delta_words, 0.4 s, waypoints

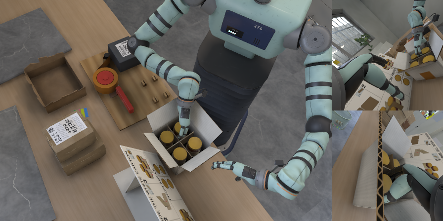R 159 1202 576, -14 99 0, -1 0 -100, 58, tips 13 4 105, 18 74 105, 3 75 106. L 286 1045 344, -39 91 15, 85 42 -32, 81, tips 13 10 103, 18 -89 104, 3 -89 105. Base. Camera 1282, 7 88 48, 100 -8 0

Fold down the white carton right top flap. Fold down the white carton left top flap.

R up 44 close 1t500500500i500500500m500499499 L right 0t500500500i500500500 B500500500
